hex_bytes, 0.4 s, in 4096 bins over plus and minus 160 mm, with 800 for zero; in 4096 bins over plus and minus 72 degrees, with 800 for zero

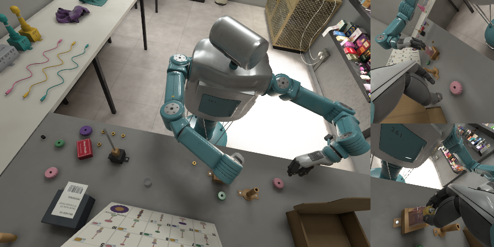R 251 700 267, 0 100 0, 78 0 62, 19, tips 15 29 124, 24 63 126, 6 64 125. L 531 680 245, 2 95 -31, 100 -2 1, 17, tips 15 -24 124, 15 -69 125, 7 -43 74. Base. Camera 806, 9 82 56, 99 -10 0

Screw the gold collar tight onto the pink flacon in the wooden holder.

7FA7FF8058037FDC17F558008008008007F4801800800800800800800800800800D1F800800800800800800800800800800800800
